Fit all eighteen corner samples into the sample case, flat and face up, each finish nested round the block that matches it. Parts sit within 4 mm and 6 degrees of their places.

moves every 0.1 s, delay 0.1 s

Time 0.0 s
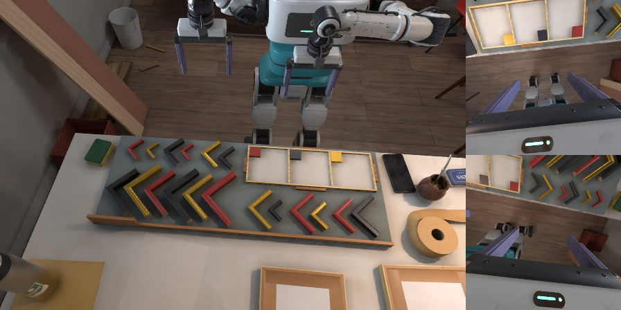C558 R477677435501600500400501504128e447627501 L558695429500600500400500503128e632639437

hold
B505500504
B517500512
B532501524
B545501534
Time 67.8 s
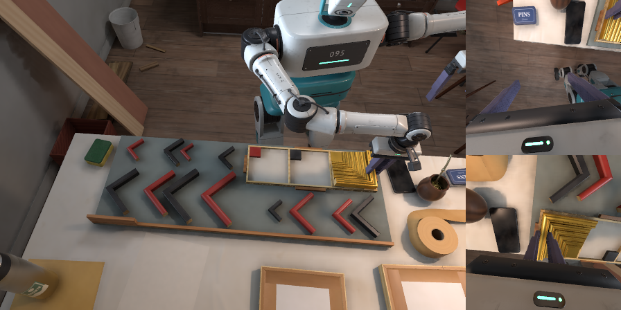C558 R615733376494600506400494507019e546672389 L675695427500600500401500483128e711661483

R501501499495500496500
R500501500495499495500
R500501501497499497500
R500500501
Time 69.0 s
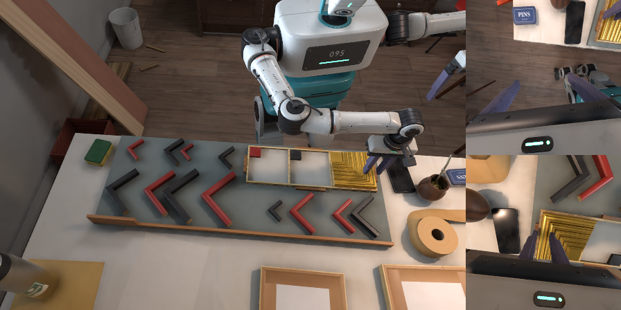C558 R615734377500600500400500507032e541672387 L675695427500600500401500483128e711661483

hold
R500493500499500500494
R499486499499501500500
R492483496500506500500
R482484492501514500500
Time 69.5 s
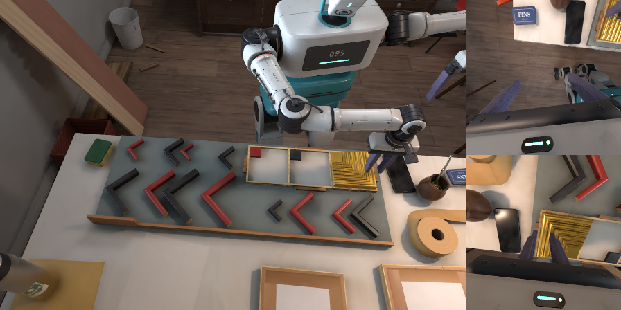C558 R613729376500600499401500511026e539670386 L675695427500600500401500483128e711661483

R467489485500526500500
R455494480500537500500
R446497476501544500500
R441499474501548500500
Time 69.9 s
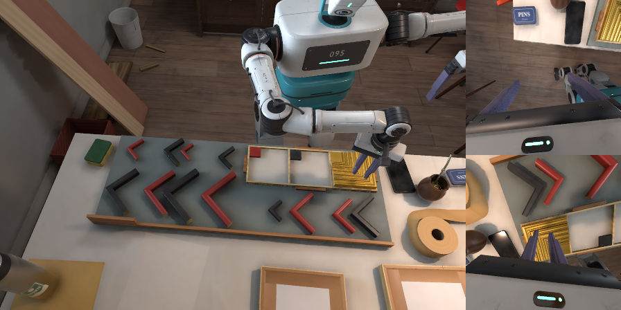C558 R595725367500600500419500559026e522669383 L675695427500600500401500483128e711662483

R440500473500550500500
R440500473500550500500
R440500473501549500500
R440501473501549501500
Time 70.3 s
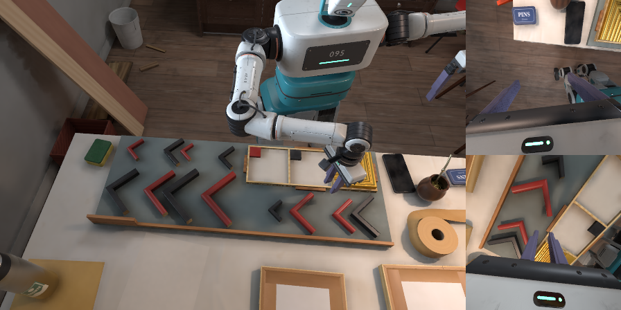C558 R568725355501600500482500598026e500670384 L675695427500600500401500483128e711662483

R440501473500550501500
R440502473500549501500
R445505476500544500500
R453509479500538500500
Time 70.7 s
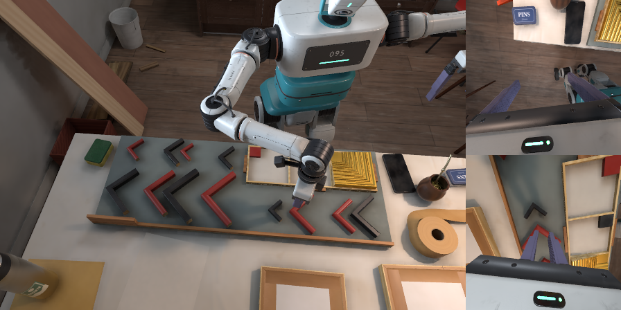C558 R543727344501600501552499585026e484671389 L675695427500600500401500483128e711662483

R466510485500528501500
R479509491499518501500
R491505495499508501500
hold
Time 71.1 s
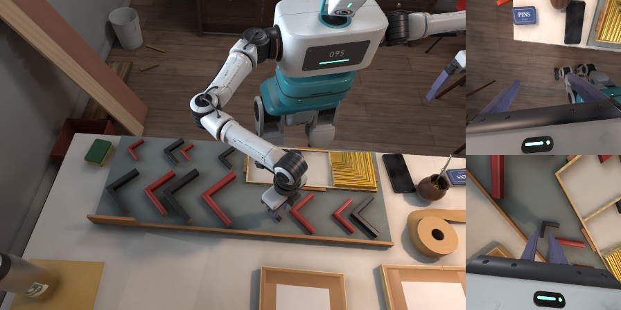C558 R532730339500600500576500565026e479673392 L675695427500600500401500483128e711661483

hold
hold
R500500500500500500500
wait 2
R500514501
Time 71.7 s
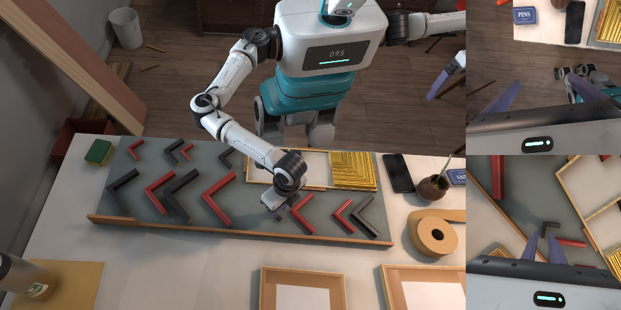C558 R532730339500600500576500566026e479672391 L675695427500600500401500483128e711661483

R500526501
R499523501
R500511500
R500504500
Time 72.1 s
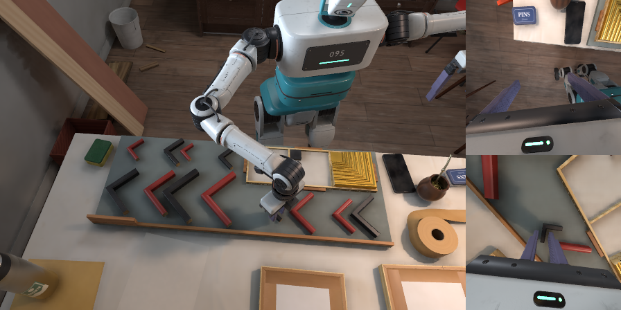C558 R532739339500600500576500566026e479676392 L675695426500600500401500483128e711661483

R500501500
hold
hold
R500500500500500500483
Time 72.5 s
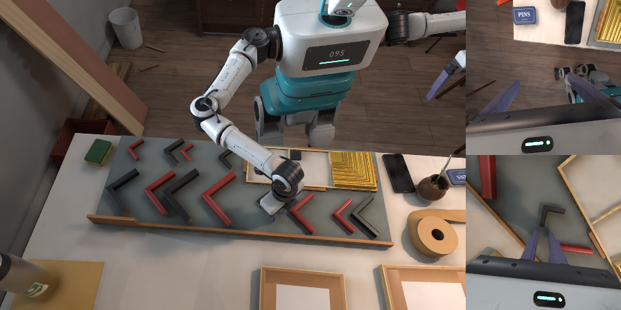C558 R532739339500600500576500566026e479676392 L675695427500600500401500483128e711661483

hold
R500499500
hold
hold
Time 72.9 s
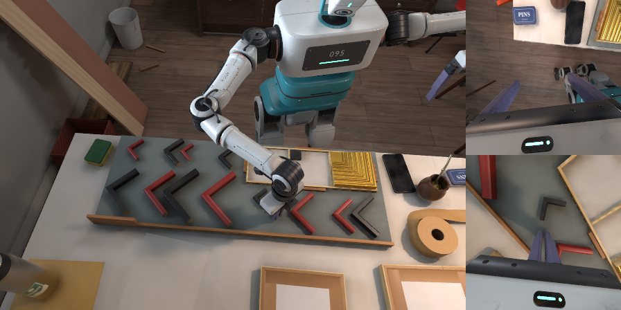C558 R532739339500600500576500566008e479676392 L675695427500600500401500483128e711661483

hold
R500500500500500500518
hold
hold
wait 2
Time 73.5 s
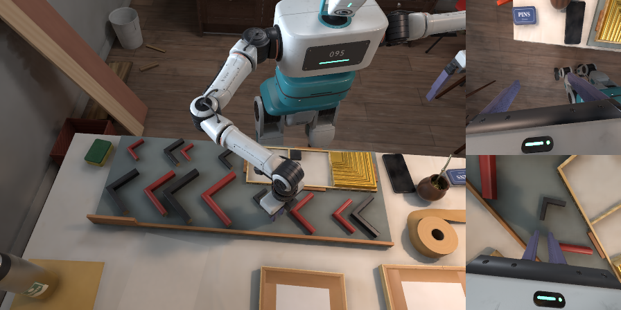C558 R532739339500600500576500566026e479676392 L675695427500600500401500483128e711661483

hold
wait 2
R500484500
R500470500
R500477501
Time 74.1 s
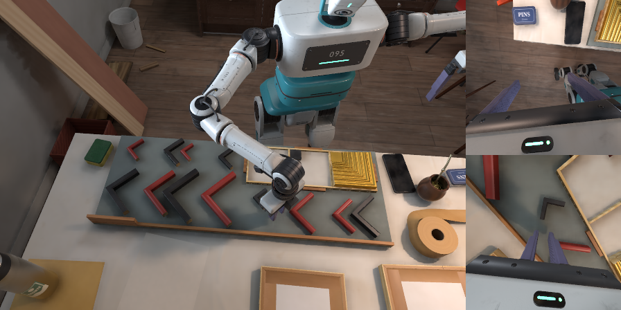C558 R532732339500600500576500566026e479674392 L675695427500600500401500483128e711661483

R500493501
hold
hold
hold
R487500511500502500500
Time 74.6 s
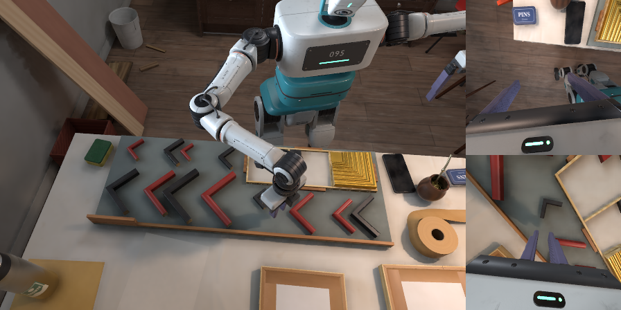C558 R532730339500600500576500566026e479673392 L675695427500600500401500483128e711661483

R475500521500504500500
R471500524500504500500
R475500522500503500500
R485500513
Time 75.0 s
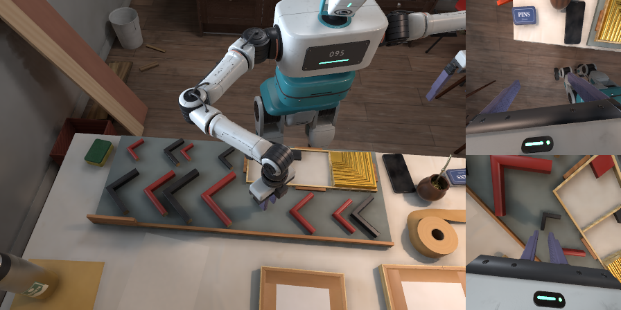C558 R522730348500600499579500562026e466673400 L675695427500600500401500483128e711661483

hold
hold
hold
hold
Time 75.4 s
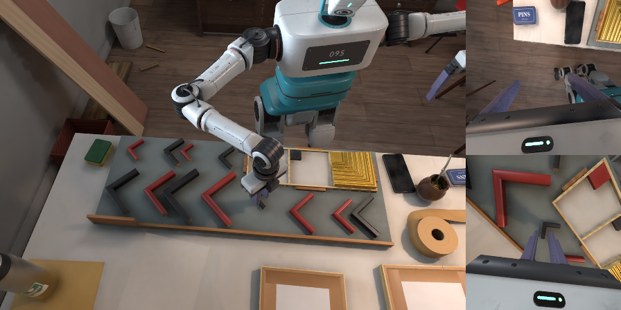C558 R520730350500600500579500561026e465673401 L675695427500600500401500483128e711661483

R501514500500499500500
R502526500500498500500
R501522500
R500510500e500500500
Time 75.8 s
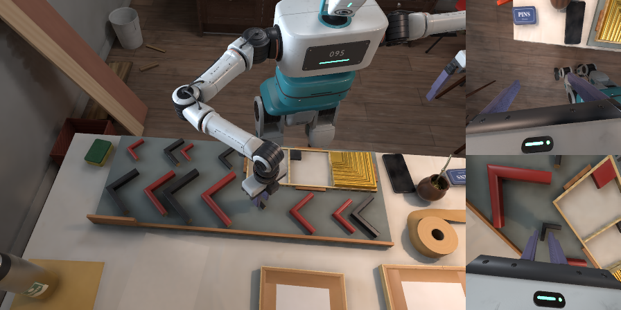C558 R520737350500600500578500563026e465676401 L675695427500600500401500483128e711661483

R500504500
hold
hold
hold
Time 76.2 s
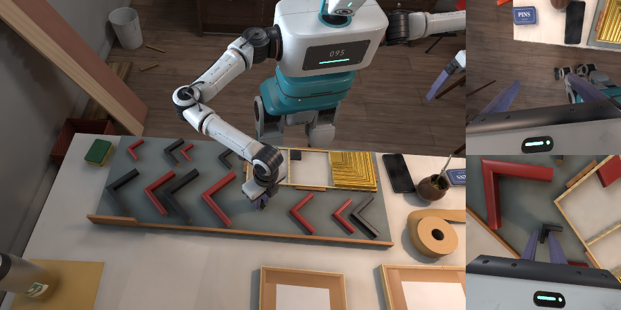C558 R520739350500600500578500563026e465676401 L675695427500600500401500483128e711661483

R500500500500499500483
hold
hold
hold
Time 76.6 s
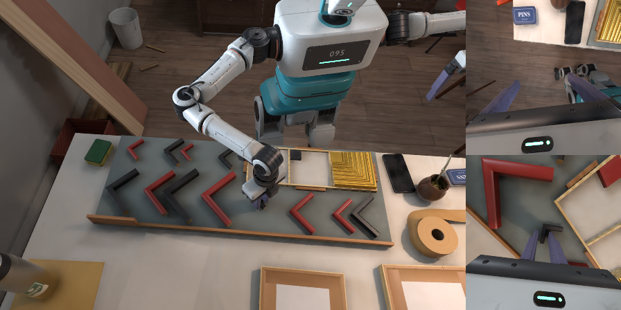C558 R520739350500600500577500563018e465676401 L675695427500600500401500483128e711661483

hold
R500500501500500500497
hold
R500500500500500500497
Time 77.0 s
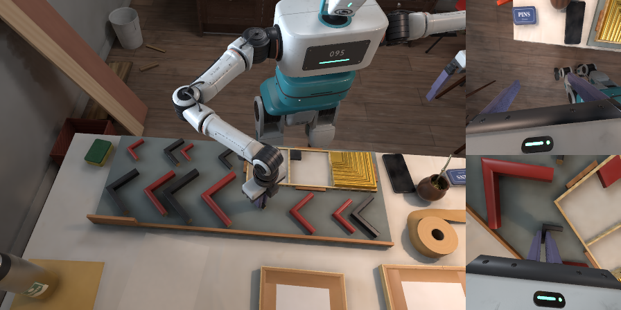C558 R520739350500600500577500563011e465676401 L675695427500600500401500483128e711661483

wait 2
R500488500
R500476501500499500500
R504470504500494500500
R509472509500485500500
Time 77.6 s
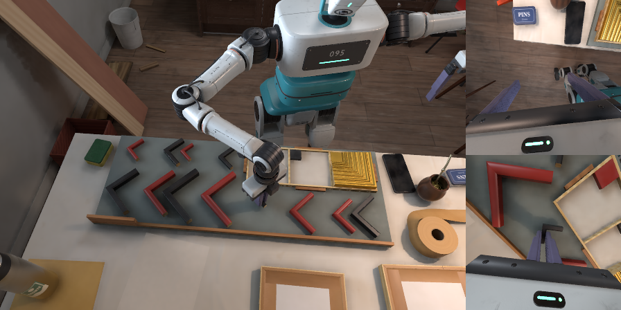C558 R520732350500600500576500565011e466673401 L675695427500600500401500483128e711661483

R516480517500473500500
R522489524501463500500
R527495528501456500500
R529498530500452500500
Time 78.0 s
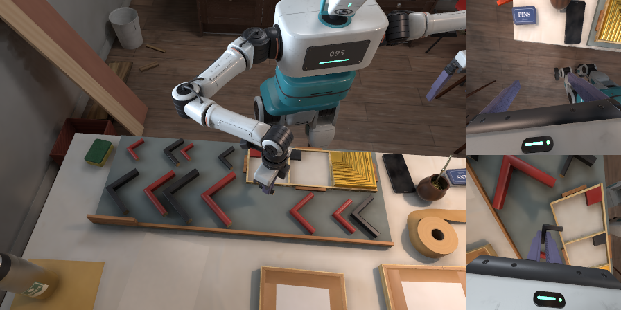C558 R528725359500600500540500592011e467671399 L675695427500600500401500483128e711661483

R530500531500450500500e510499493
R529500532501450500500e513497491
R530500532501450500500
R530501531500450500500
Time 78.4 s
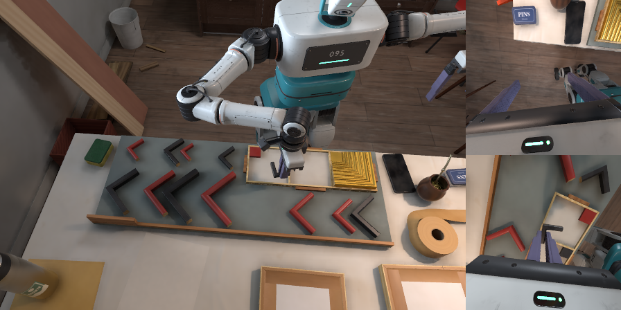C558 R541724373500600500465500594011e472671396 L675695427500600500401500483128e711661483

R529502531500450500500
R529502531501451500500
R527505529501455500500
R523508525501461500500
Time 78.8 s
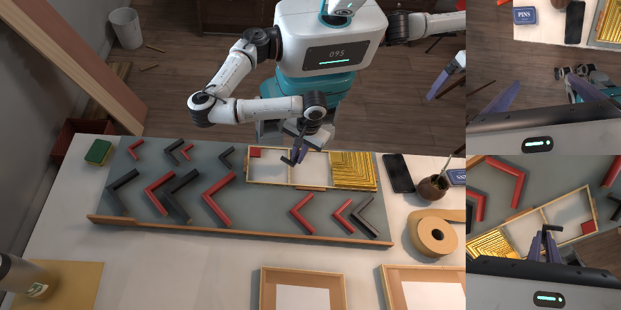C558 R554725386500600499410500544011e482672390 L675695427500600500401500483128e711661483

R516510518500472500500
R510510510500483500500
R505506505501492500500
hold
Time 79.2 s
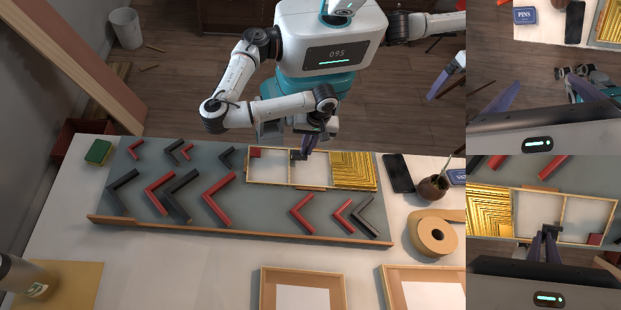C558 R561729393500600500400500508011e487674388 L675695427500600500401500483128e711661483

R500500500500500499500
hold
hold
hold
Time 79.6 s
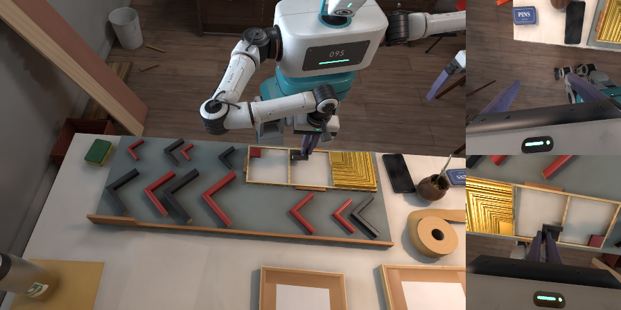C558 R561729393500600500400500507011e486675388 L675695427500600500401500483128e711661483

R501510501e501502500
R500519502e500506501
R499518501
R499512501
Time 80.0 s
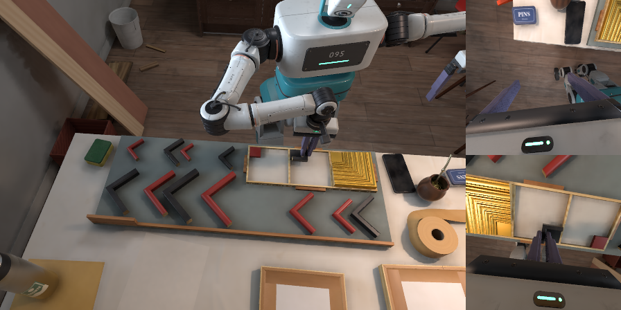C558 R561734394500600500400500507011e486677388 L675695426500600500401500483128e711661483

R498507503
R497502504
R497500503
hold
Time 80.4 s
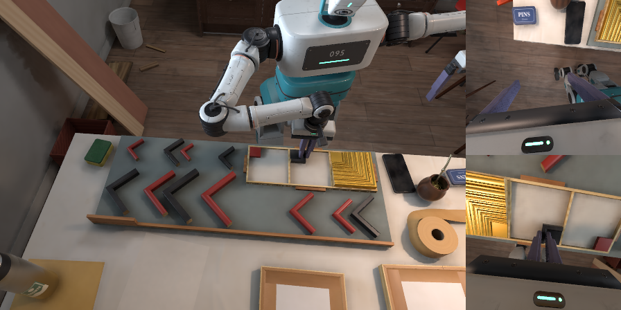C558 R560737395501600500400501507011e485678389 L675695427500600500401500483128e711661483

hold
R500500501501500501513
hold
R500500500
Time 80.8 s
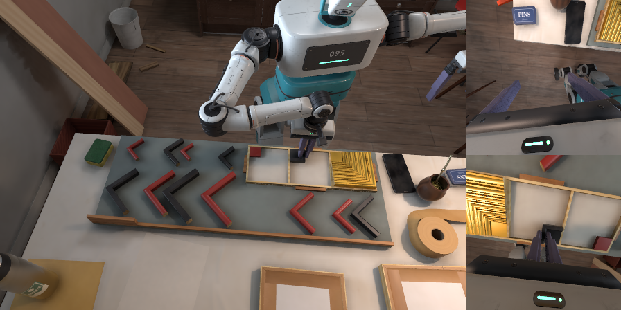C558 R560737395500600501400500507015e485678389 L675695427500600500401500483128e711661483

hold
hold
hold
R500491500500500500503
R499481499500502500500
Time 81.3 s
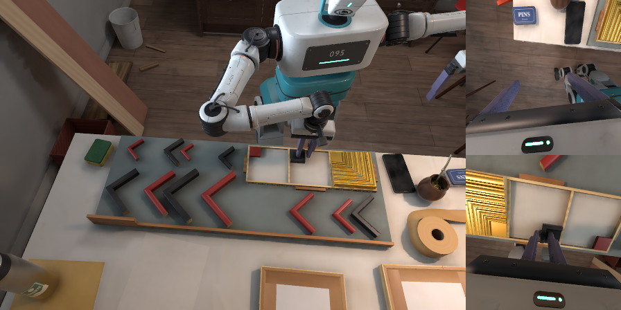C558 R560735395500600500400500507027e485677389 L675695427500600500401500483128e711661483

R493477497500507500500
R486478493500515500500
R474484488500526500500
R464491485500536500500
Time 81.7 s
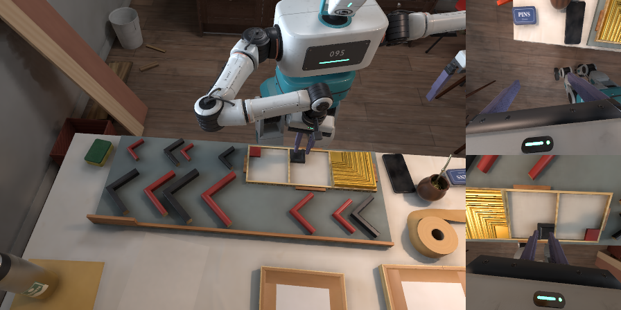C558 R553726392500600500405500531027e479673392 L675695427500600500401500483128e711661483

R456497485500544500500
R451499485500548500500
R449500489500549500500
R448500492500549501500e463497537
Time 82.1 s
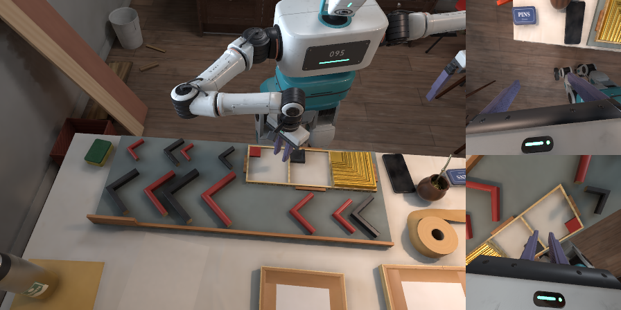C558 R532725386501600500448500585027e461673405 L675695427500600500401500483128e711661483

R448500496500549501500e466496540
R448500499500550501500e470497544
R449501503500549501500
R450502505500548501500
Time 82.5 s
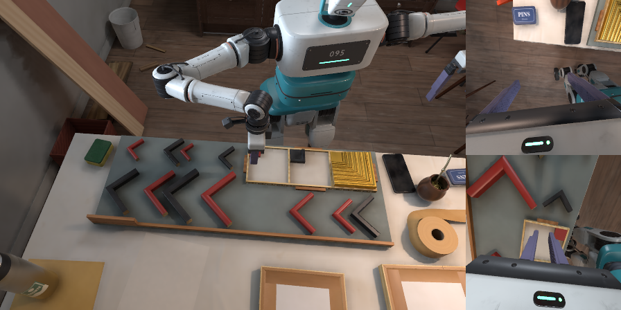C558 R510726385500600500521500598027e447671424 L675696427500600500401500483128e711662483

R455505508500545500500
R461508509500539500500
R472509508500528501500
R483509505500517501500
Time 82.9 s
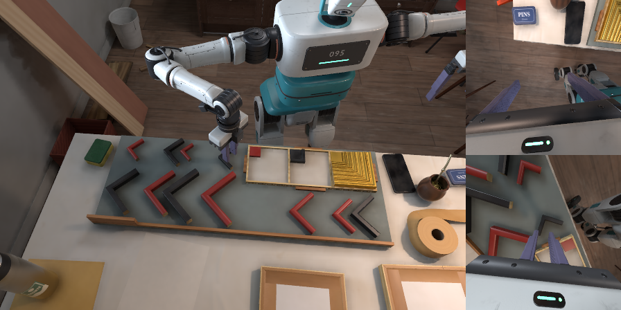C558 R493729388501600500571499570027e440671442 L675695427500600500401500483128e711661483

R493506502500508501500
R498502501
hold
hold
hold
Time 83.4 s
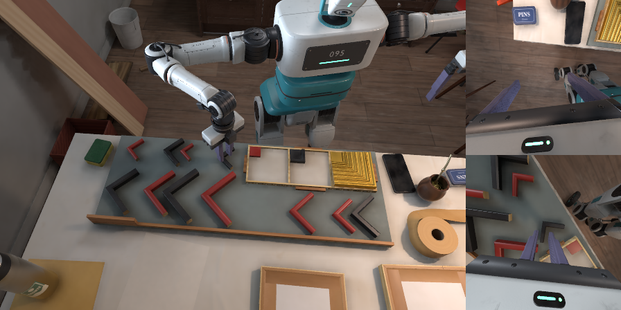C558 R491730389500600500576500565027e440671444 L675695427500600500401500483128e711661483

R500513500
R500524500500499500500
R500521500
R500511500
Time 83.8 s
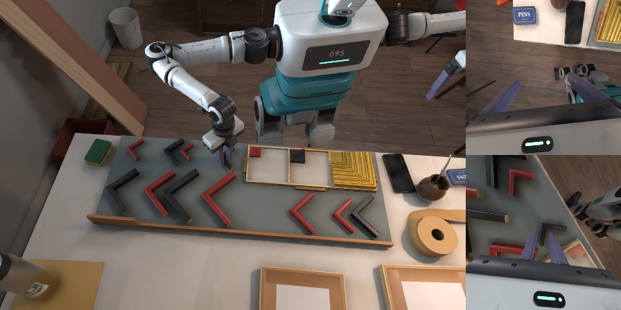C558 R491737389500600500576500565027e440672444 L675695427500600500401500483128e711661483

hold
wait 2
R500500500500500500482
hold
hold
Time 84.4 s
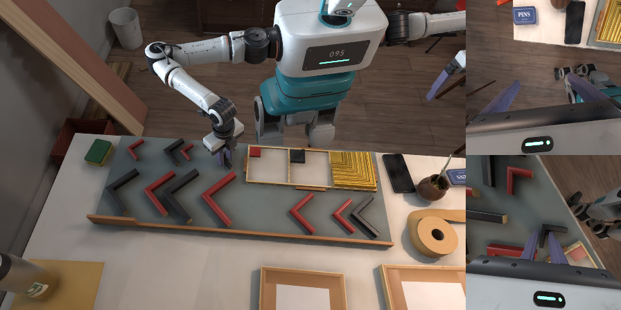C558 R491738389500600500576500565027e440672444 L675695427500600500401500483128e711661483

hold
hold
hold
R500500500499500500497
R500500500499500500497
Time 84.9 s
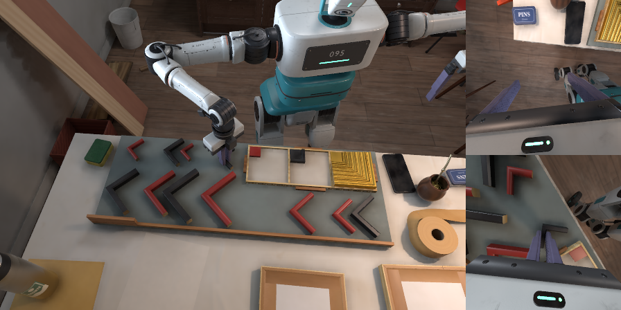C558 R491738389500600500576500565012e440672444 L675695427500600500401500483128e711661483

R500500500500500500497
R500500500501500500497
R500500500500500500505
hold
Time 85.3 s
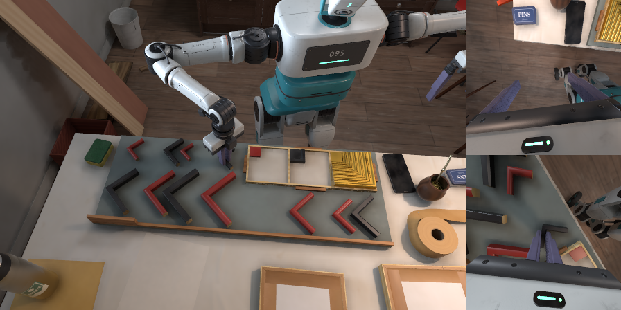C558 R491738389500600500576500565012e440672444 L675695427500600500401500483128e711661483

hold
hold
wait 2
R500488500
R501476499500499500500
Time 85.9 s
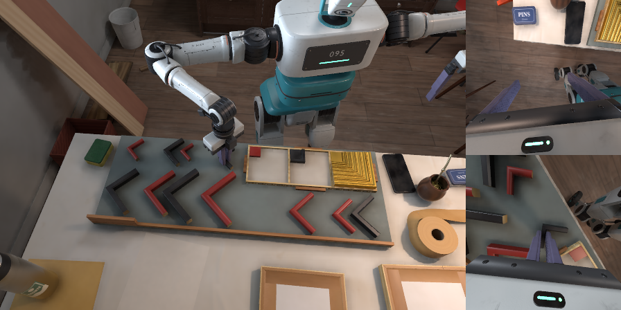C558 R491736389500600499576500565012e440671445 L675695427500600500401500483128e711661483

R507471498501493500500
R515473496501485500500
R527480492500474501500
R537489490500464501500
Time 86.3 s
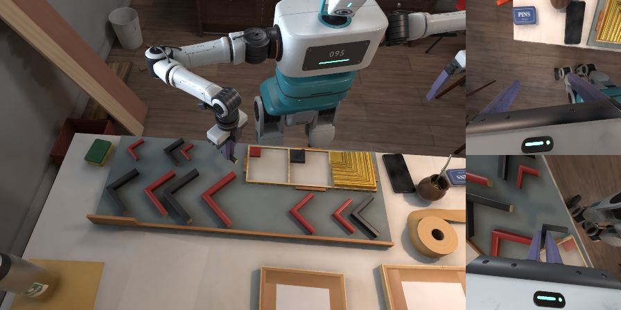C558 R497725387500600500558501581012e442671436 L675695427500600500401500483128e711661483

R546496490501456500500e519498454 Le500500500
R551499492501452499500
R554499494500451499500
R555500497500451500500
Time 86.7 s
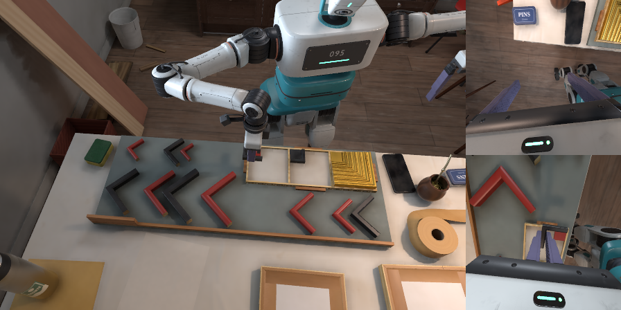C558 R519724384499600500491500600012e453671415 L675695427500600500401500483128e711661483

R555501500500451500500
R555501503500451499500e539500461
R554501506500451499500e542497467
R553502509500451499500
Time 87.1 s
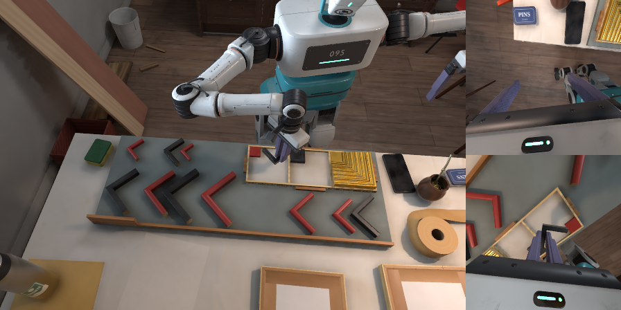C558 R543724385499600500425499566012e471671396 L675695427500600500401500483128e711661483

R550505511500455499500
R543508511500462499500
R530510509500472499500
R518509506500483500500
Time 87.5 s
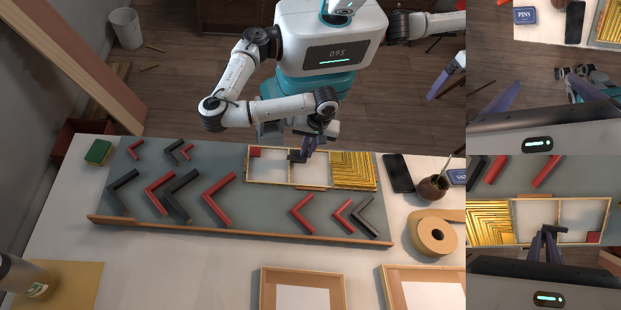C558 R562727390499600500401499514012e488673388 L675695427500600500401500483128e711661483

R508505503500492500500
hold
hold
hold
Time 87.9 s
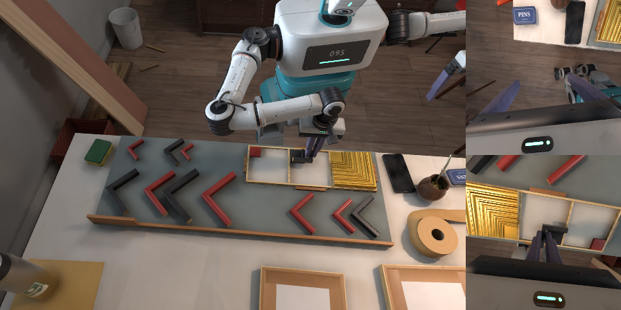C558 R564729390499600500400499507012e490674387 L675695427500600500401500483128e711661483

hold
R500509500500500499500
R499518499
R498518500
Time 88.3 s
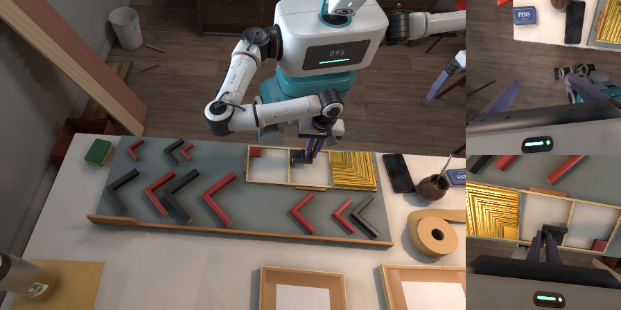C558 R564733390500600500400500507012e489676387 L675695427500600500401500483128e711661483

R498512501
R498506503
R497502504
hold
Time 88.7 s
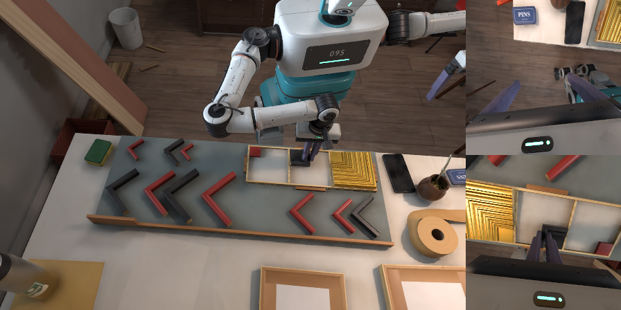C558 R563736391501600500400501507012e488678388 L675695427500600500401500483128e711661483

R498500502
hold
hold
R499500501501500500513
hold
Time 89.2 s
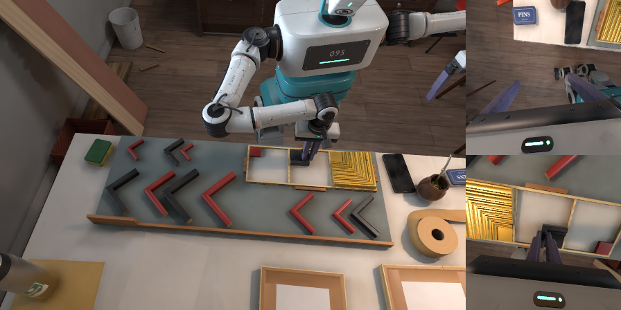C558 R563736391501600499400501507012e487678388 L675695427500600500401500483128e711661483

hold
hold
hold
hold
R500492500500500500504
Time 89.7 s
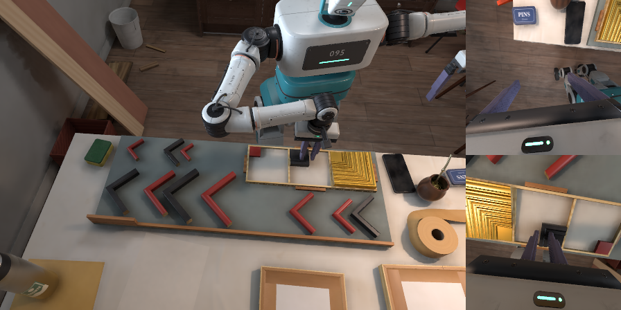C558 R562736392501600500400501507025e487678388 L675695427500600500401500483128e711661483

R499484499500501500500
R494480496500505500500
R485480491500510500500
R473485484500518500500
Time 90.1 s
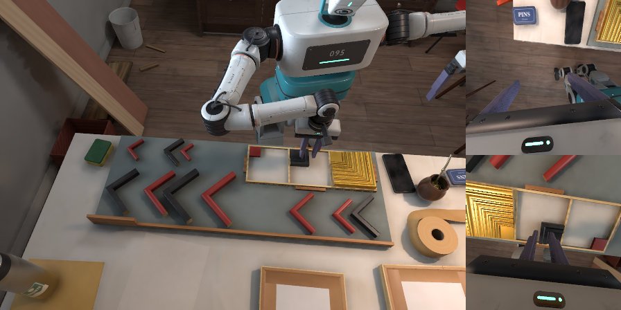C558 R560729390501600500401501513029e485674389 L675695427500600500401500483128e711661483

R462492480500525500500
R452497478500529500500
R446500479500532501500
R442501482500533501500
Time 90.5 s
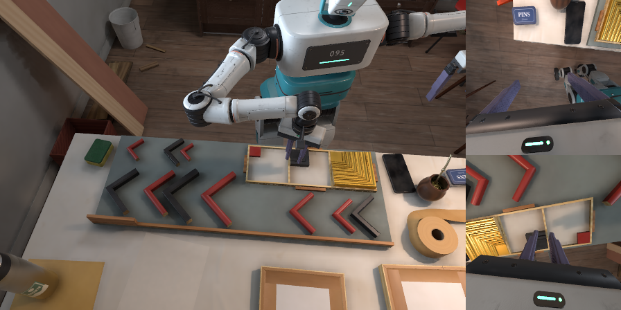C558 R542726381501600500413501550029e467673399 L675695427500600500401500483128e711661483

R441500485500533500500
R440500489500533500500
R438500492500533501500
R437500496500533501500
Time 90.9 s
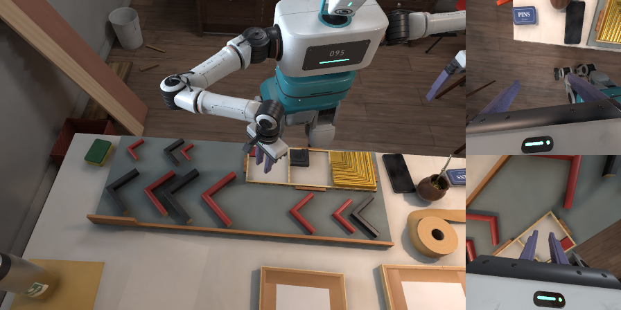C558 R516726375501600500449501586029e451673417 L675695427500600500401500483128e711661483

R437500501500533501500
R436500505500533501500
R436500509500533501500
R437500513500533500500
